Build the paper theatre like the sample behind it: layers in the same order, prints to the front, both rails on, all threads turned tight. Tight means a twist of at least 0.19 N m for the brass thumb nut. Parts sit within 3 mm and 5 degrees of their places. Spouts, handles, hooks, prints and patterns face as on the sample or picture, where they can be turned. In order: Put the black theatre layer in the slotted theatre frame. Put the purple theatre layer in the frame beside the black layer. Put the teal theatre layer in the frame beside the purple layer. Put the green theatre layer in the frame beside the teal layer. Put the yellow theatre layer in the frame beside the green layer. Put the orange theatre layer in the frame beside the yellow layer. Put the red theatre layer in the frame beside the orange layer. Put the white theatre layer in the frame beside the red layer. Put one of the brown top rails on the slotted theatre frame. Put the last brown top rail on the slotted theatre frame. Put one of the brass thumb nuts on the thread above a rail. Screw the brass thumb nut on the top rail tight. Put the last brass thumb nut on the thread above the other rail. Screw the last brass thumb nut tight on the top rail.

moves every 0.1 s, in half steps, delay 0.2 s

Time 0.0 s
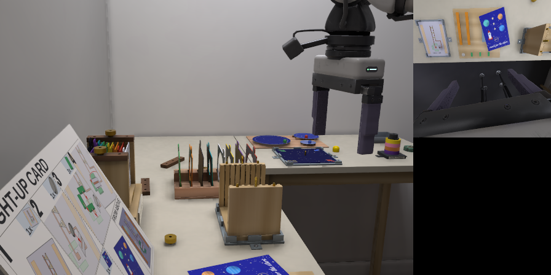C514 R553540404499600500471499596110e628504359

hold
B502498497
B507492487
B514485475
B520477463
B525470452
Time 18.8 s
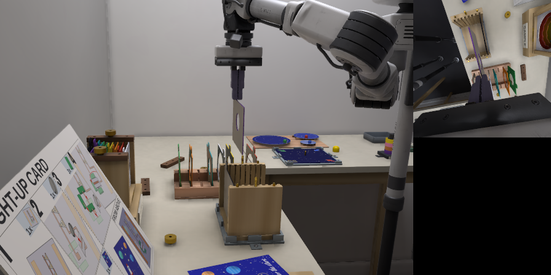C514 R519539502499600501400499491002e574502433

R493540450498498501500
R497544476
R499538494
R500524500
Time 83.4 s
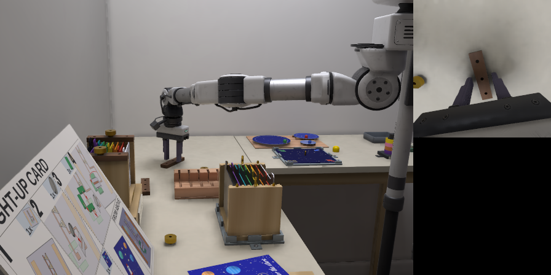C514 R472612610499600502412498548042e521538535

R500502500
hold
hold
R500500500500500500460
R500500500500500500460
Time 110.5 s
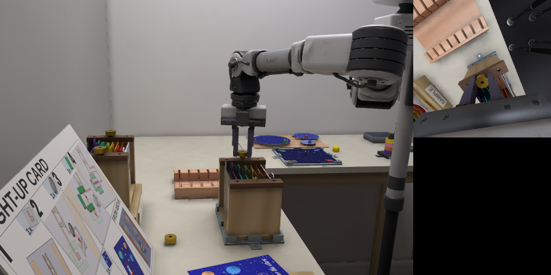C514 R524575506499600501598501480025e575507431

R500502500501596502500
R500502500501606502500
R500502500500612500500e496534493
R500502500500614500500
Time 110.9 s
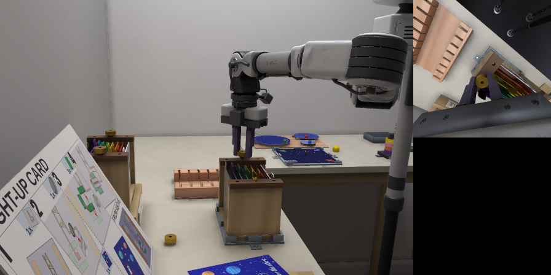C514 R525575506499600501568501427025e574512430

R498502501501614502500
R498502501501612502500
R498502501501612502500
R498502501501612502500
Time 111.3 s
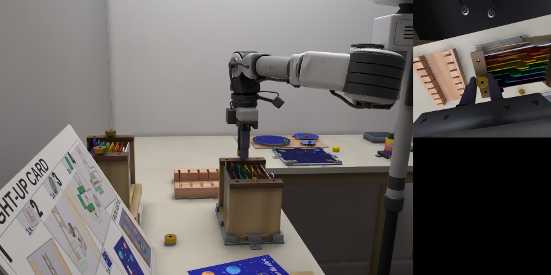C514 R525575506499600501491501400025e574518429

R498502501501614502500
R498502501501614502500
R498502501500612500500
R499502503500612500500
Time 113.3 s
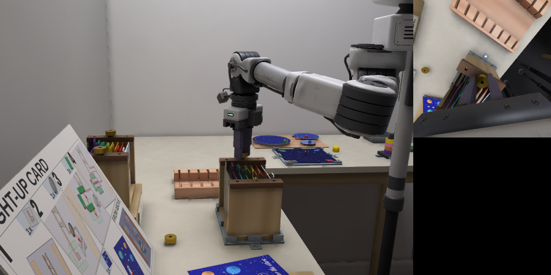C514 R524576506499600501564500576025e571530429

hold
R500502500500498500511
hold
hold
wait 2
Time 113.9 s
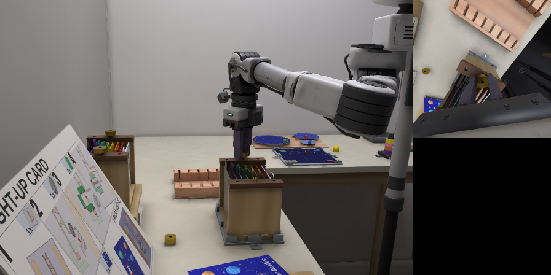C514 R524576506499600501565500576029e571530429

hold
R500500500500496500500
R500500500500472500500
R500500500500444500500
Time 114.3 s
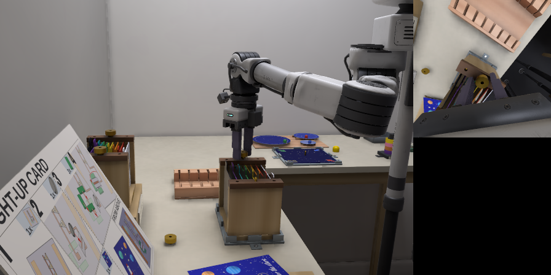C514 R524576506499600501564500577036e571531429

R500500500500418500500
R500500500500398500500
R500500500500390500500
R500498500502388499500
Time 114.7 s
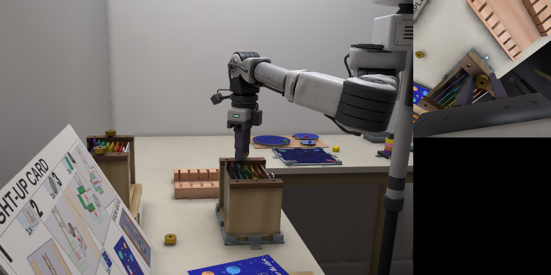C514 R524576506499600501512500599036e572528429

R500500500502388499500e503486501
R500500500500388500500
R500500500500390500500
R500500500500390500500
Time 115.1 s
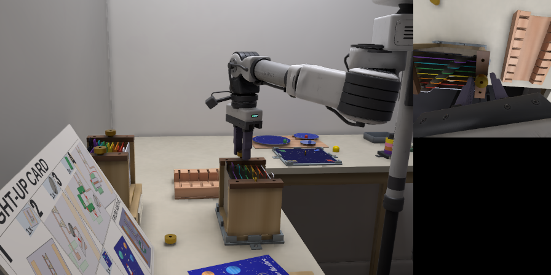C514 R524576506499600501443499582036e572524429

R500500500500388500500e501484502
R500500500502388499500
R500500500502388499500
R500500500500388500500
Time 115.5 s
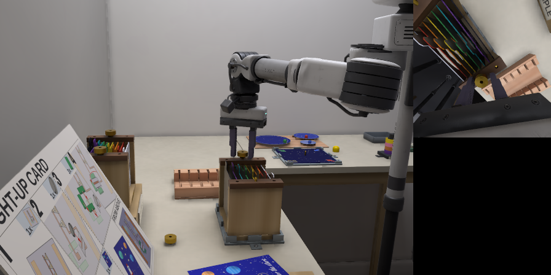C514 R524576506499600501400499502036e573520429

R500500500500388500500
R500500500500388500500
R500500500500388500500e506480499
R502500499500388500500
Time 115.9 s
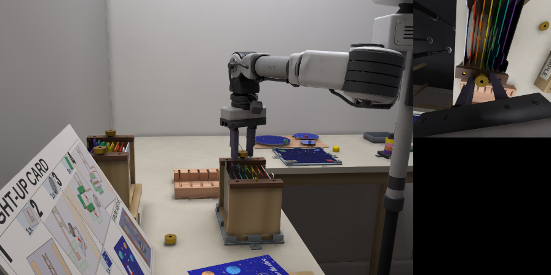C514 R524576506499600501424500435036e574514429

R502500499500388500500
R500500500500390500500
R500500500502390499500
R500500500500388500500e505476504
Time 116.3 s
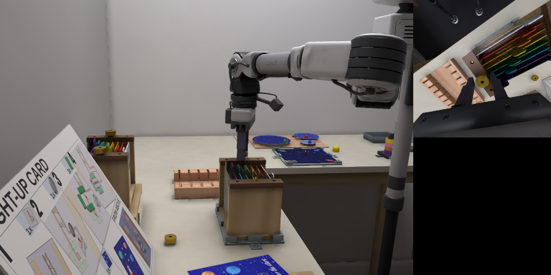C514 R524576506499600501497500400036e575508430

R500500500500388500500
R500500500500388500500
R500500500500388500500e500498500
R500500500500392500500e498512497
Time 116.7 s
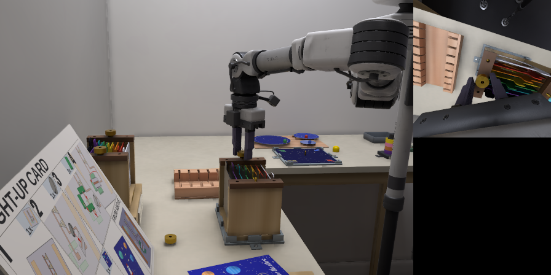C514 R524576506499600501579502439036e576502432

R500500500502408499500
R500500500500428500500
R500500500500460500500
hold
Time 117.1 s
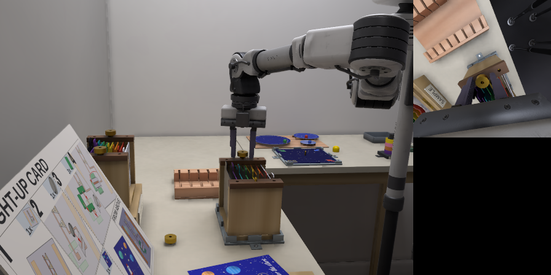C514 R524576506499600501600501497036e576501432

R500500500500498500500
hold
hold
R500500500500500500465
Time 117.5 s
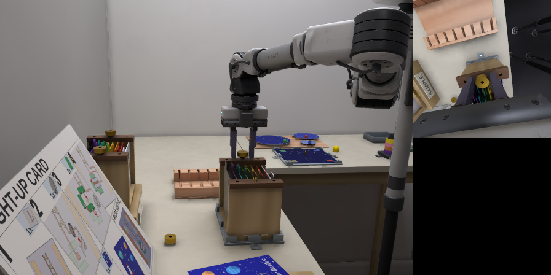C514 R524576506498600501600501509036e576501432

hold
hold
hold
hold
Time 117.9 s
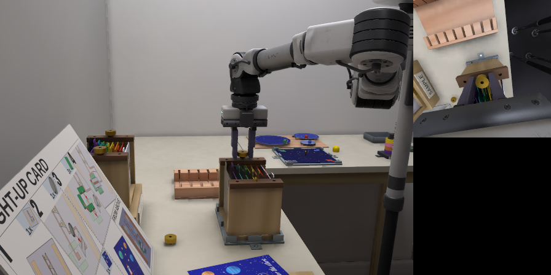C514 R524576506498600501600501509025e576501432

hold
R500500500500506500500
R500500500500528500500
R500500500500556500500
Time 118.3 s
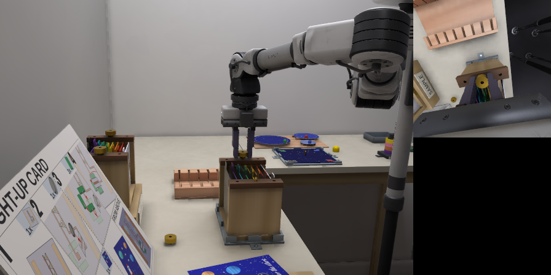C514 R524576506498600501600501507025e576501432

R500500500500582500500
R500500500500602500500
R498500501500610500500e494538490
R498500501500612500500
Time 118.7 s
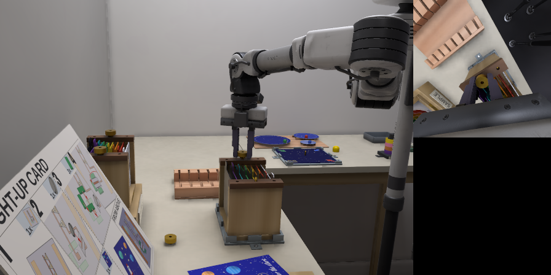C514 R525576506499600501582501443025e575505431

R498500501501612502500
R498500501501612502500
R498500501499612503500
R498500501501612502500
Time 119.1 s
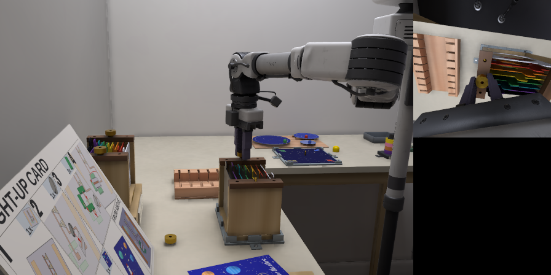C514 R525576506499600501524501403025e574512430

R498500501501612502500
R498500501501610502500
R499500503501610502500
R499500503501612502500
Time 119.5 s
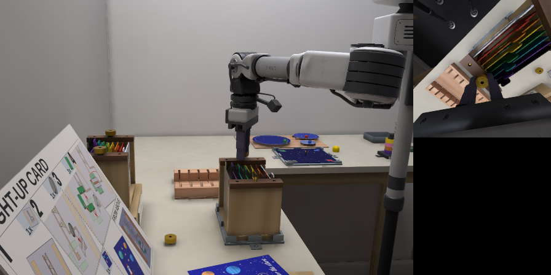C514 R525576506499600501444500417025e574517429

R499500503500612500500
R499500503500612500500
R499500503501612502500
R499500503501612502500
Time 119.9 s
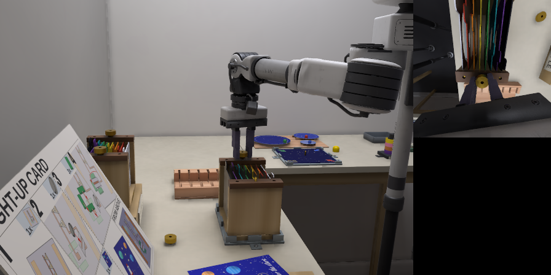C514 R524576506499600501400499496025e573522429

R499500503500612500500e496526498
R499500503501612502500
R499498503501612502500
R499498503500612500500
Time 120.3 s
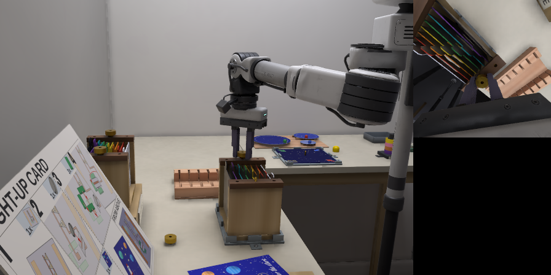C514 R524576506499600501423499563025e572527428

R499498503501612502500
R501498502501612502500
R501498502500612500500
R501498502500610500500
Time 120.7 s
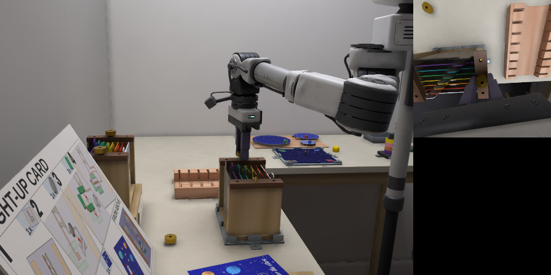C514 R524576506499600501495499600025e572530429

R501498502501594502500
R501498502501572502500
R501498502500540500500
hold
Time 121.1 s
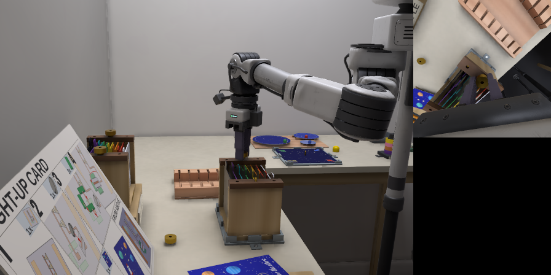C514 R524576506499600501563500578025e571533429

hold
R500498500500500500511
hold
hold
hold
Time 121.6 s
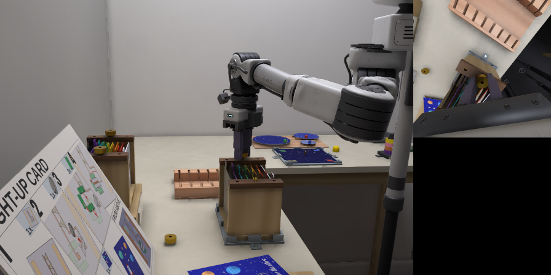C514 R524576506499600501565500576029e571533429

R500500500500494500500
R500502500500472500500
R500502500500444500500
R500500500500418500500
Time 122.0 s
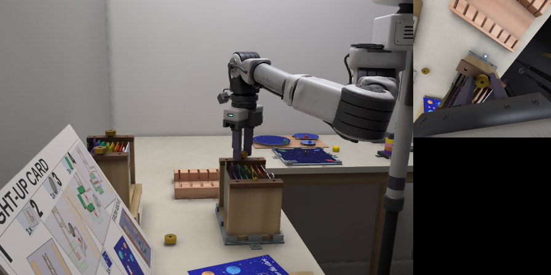C514 R524576506499600501562500579036e571532429

R500500500500398500500e501492497
R500500500500390500500
R500500500502388499500
R500500500502388499500
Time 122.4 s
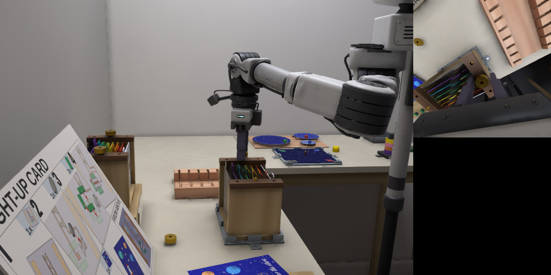C514 R524576506499600501501500600036e571530429

R500500500500388500500
R500500500500390500500
R500500500500390500500e503490498
R500500500500388500500
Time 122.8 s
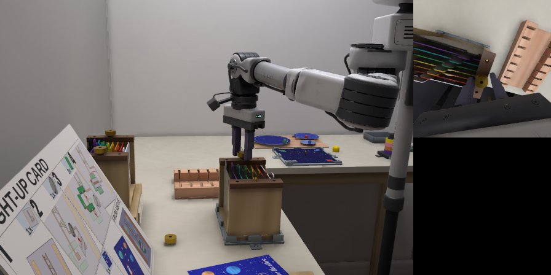C514 R524576506499600501427499568036e572526429

R500500500500388500500
R500500500500388500500
R501500502502388499500
R500498500502388499500
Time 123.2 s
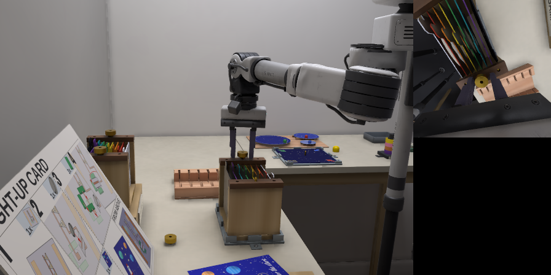C514 R524576506499600500400499492036e573522429

R500498500500388500500e503484501
R500500500500388500500
R500502500500390500500
R500500500500388500500
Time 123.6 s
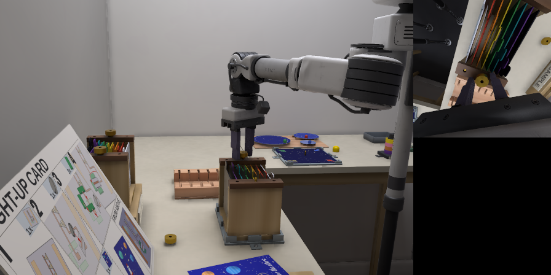C514 R524576506499600501448500415036e573518429

R500500500500388500500
R500500500500388500500
R500500500500388500500e504478502
R500500500500388500500
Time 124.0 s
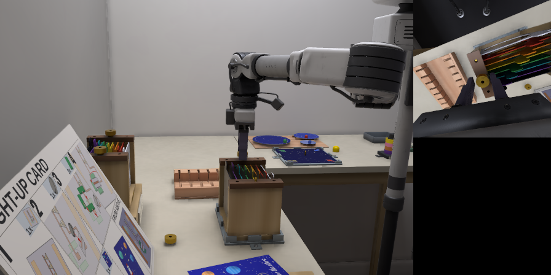C514 R524576506499600501518501402036e574512430

R502500499502388499500
R500498500502388499500
R500498500500392500500e504474507
R500500500500408500500
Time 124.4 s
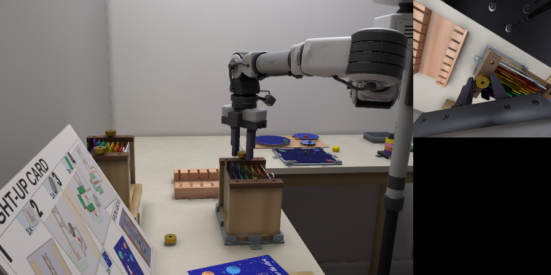C514 R524576506499600501590502457036e575506431

R500502500500430500500
R500500500500460500500
hold
hold
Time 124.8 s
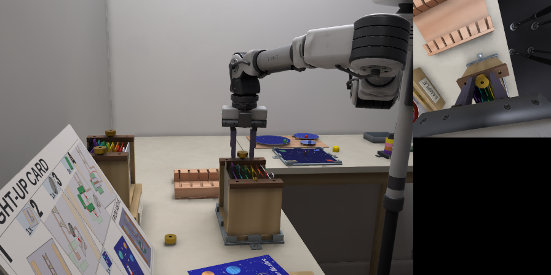C514 R524576506498600501600502506036e576502432

hold
R500500500500500500465
hold
hold
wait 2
